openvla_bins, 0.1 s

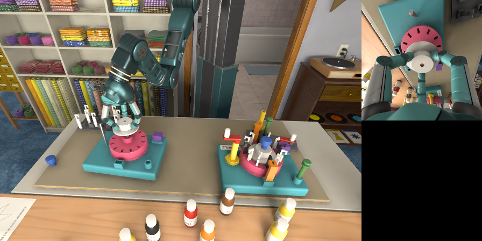R -187 8 651, 0 80 59, 76 -39 52, 43, tips 0 -28 152, 26 15 152, -26 15 152. Base. Camera 559, 0 -80 -59

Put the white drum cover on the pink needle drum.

128 128 128 128 128 128 48 128 128 128 128 128 128 128 128 128 128 128 128
